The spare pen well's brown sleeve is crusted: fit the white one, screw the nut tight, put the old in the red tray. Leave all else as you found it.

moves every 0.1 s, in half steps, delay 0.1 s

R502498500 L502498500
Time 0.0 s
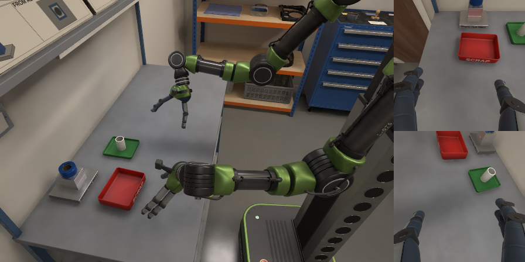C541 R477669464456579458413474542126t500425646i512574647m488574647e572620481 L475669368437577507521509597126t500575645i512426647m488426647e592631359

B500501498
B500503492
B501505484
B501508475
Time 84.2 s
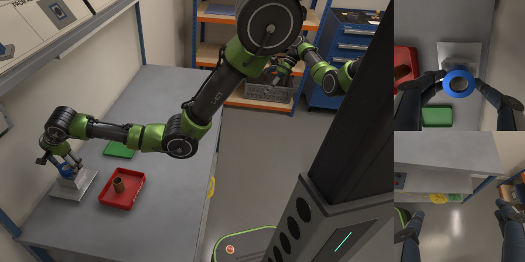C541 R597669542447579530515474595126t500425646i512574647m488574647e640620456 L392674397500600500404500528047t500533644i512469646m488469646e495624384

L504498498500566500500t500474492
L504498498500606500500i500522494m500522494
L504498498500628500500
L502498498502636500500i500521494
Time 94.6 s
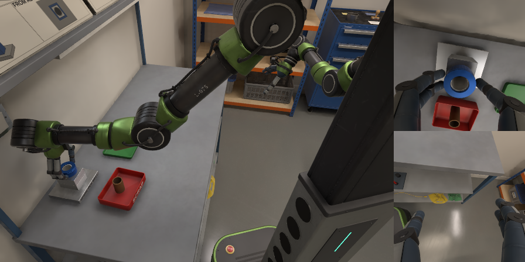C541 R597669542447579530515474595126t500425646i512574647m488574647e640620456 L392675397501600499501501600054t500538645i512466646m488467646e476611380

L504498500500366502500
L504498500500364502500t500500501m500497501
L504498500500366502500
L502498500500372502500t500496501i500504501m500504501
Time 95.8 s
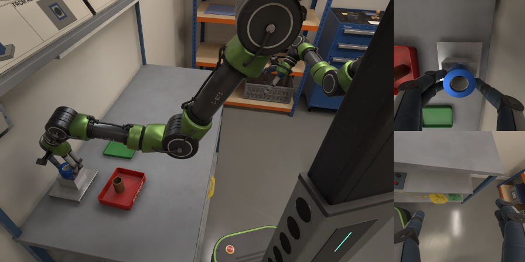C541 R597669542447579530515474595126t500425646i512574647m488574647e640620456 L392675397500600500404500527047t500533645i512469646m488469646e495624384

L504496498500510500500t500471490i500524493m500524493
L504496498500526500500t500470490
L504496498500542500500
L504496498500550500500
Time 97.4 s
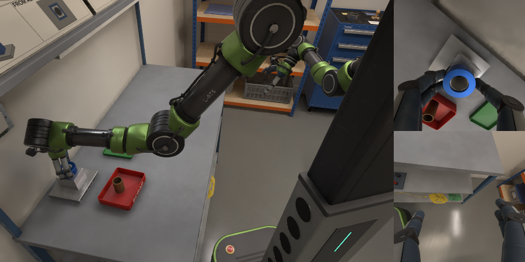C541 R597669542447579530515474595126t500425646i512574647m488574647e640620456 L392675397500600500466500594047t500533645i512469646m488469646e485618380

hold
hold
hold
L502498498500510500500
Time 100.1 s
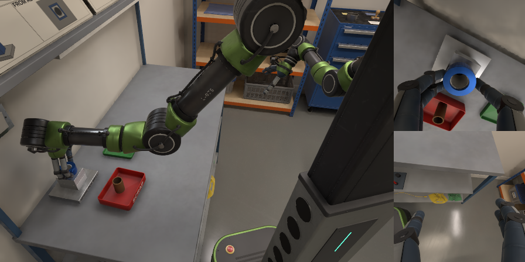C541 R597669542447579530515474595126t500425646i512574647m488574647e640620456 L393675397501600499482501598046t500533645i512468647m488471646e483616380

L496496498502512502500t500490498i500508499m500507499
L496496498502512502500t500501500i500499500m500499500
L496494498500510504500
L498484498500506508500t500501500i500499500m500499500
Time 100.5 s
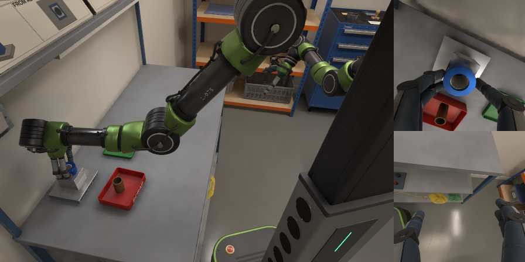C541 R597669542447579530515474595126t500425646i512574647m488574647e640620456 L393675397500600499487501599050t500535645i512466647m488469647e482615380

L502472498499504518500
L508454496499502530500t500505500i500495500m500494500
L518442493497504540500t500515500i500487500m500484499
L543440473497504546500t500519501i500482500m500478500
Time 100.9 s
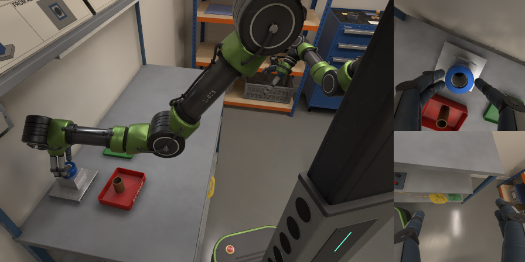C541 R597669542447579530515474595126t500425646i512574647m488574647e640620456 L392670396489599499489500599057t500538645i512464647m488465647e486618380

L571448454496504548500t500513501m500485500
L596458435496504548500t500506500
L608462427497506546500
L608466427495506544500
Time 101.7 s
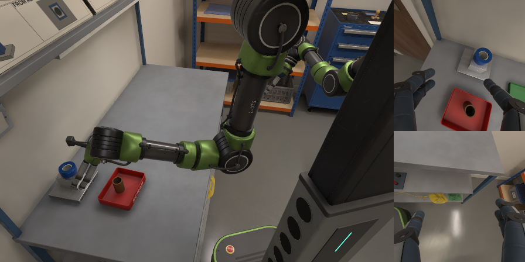C541 R597669542447579530515474595126t500425646i512574647m488574647e640620456 L418656378442581498495499600090t500554645i512448647m488447647e531634379

hold
L504500496500500502500
hold
hold
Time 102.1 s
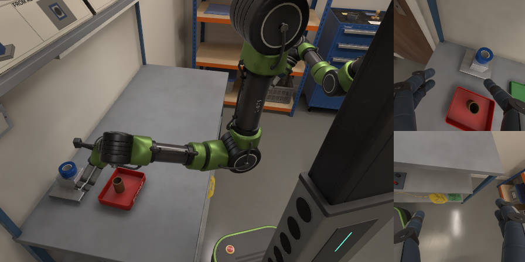C541 R597669542447579530515474595126t500425646i512574647m488574647e640620456 L421655376438579498496500600090t500554645i512448647m488447647e537634380

hold
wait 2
L500502496
hold
hold
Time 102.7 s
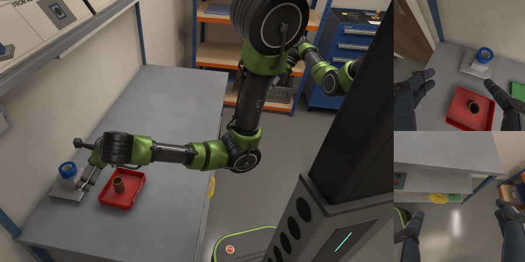C541 R597669542447579530515474595126t500425646i512574647m488574647e640620456 L421656376438579497495500600090t500554645i512448647m488447647e537634381

hold
hold
hold
hold
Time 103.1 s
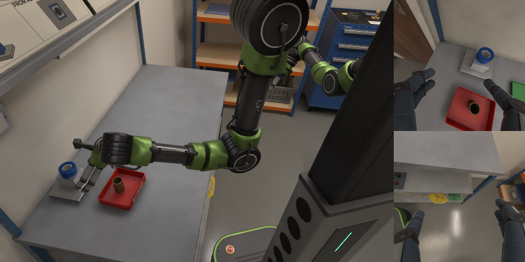C541 R597669542447579530515474595126t500425646i512574647m488574647e640620456 L421656376438579497495500600090t500554645i512448647m488447647e537634380

L500498498
hold
hold
hold
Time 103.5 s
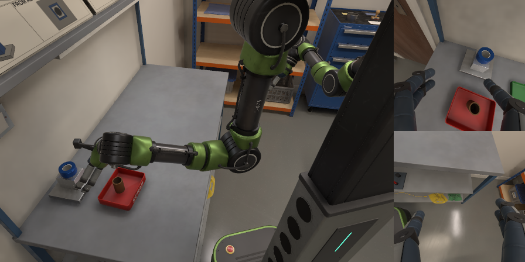C541 R597669542447579530515474595126t500425646i512574647m488574647e640620456 L421656376438579497495500600090t500554645i512448647m488447647e537634380

done
